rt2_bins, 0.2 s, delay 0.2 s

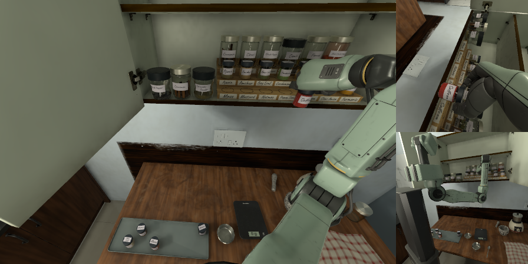R 683 -106 819, 86 -9 -50, 11 99 2, 25, tips 19 25 148, 20 84 150, 8 54 76, -13 52 68. Base. Head 24 38. Camera 109 35 1004, 72 32 -62, 40 -92 0

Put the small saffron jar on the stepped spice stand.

0 154 122 140 127 128 124 232 128 128 128 128 128 128 128 128 128 128 128 128 128 128 128 128 128
